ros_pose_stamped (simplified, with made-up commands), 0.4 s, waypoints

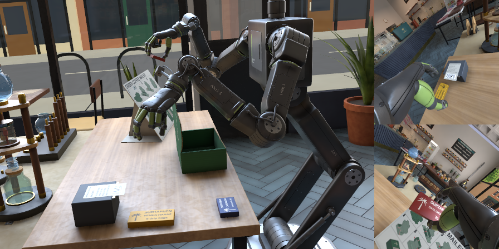R 490 -245 1151, 42 11 -90, 87 22 43, 51, tips 15 13 124, 24 79 125, 6 79 126, -10 43 56, -22 42 51. L 512 389 998, 21 4 -98, -73 -66 -18, 75, tips 15 -2 124, 24 -92 125, 7 -92 125, -10 -41 66, -21 -40 59. Base. Camera 449 1415 1329, -4 -96 -29, -100 7 -7
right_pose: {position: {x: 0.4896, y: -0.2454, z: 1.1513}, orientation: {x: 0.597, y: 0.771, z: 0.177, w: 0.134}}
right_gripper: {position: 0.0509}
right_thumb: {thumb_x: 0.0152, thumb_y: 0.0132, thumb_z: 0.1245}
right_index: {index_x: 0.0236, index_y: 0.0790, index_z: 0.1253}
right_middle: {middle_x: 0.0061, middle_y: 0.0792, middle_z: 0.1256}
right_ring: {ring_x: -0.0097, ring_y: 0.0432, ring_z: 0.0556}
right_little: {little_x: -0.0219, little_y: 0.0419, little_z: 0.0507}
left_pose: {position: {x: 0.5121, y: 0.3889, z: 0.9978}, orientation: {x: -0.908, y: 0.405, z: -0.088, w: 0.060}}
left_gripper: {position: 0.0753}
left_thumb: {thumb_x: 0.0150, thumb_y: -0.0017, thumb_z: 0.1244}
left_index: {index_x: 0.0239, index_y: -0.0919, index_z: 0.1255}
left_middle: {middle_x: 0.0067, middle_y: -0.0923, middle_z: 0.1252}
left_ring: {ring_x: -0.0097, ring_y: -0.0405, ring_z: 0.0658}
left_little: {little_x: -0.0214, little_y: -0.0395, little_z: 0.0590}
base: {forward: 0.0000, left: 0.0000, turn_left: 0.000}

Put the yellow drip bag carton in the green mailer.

right_pose: {position: {x: 0.4895, y: -0.2454, z: 1.1516}, orientation: {x: 0.597, y: 0.771, z: 0.178, w: 0.134}}
right_gripper: {position: 0.0363}
right_thumb: {thumb_x: 0.0161, thumb_y: 0.0317, thumb_z: 0.1222}
right_index: {index_x: 0.0225, index_y: 0.0694, index_z: 0.1243}
right_middle: {middle_x: 0.0064, middle_y: 0.0708, middle_z: 0.1241}
right_ring: {ring_x: -0.0098, ring_y: 0.0435, ring_z: 0.0555}
right_little: {little_x: -0.0216, little_y: 0.0419, little_z: 0.0507}
left_pose: {position: {x: 0.5227, y: 0.4591, z: 0.9245}, orientation: {x: -0.982, y: 0.184, z: -0.034, w: 0.023}}
left_gripper: {position: 0.0758}
left_thumb: {thumb_x: 0.0151, thumb_y: -0.0014, thumb_z: 0.1244}
left_index: {index_x: 0.0239, index_y: -0.0921, index_z: 0.1255}
left_middle: {middle_x: 0.0067, middle_y: -0.0924, middle_z: 0.1252}
left_ring: {ring_x: -0.0098, ring_y: -0.0405, ring_z: 0.0651}
left_little: {little_x: -0.0213, little_y: -0.0395, little_z: 0.0591}
base: {forward: -0.0001, left: 0.0000, turn_left: 0.000}
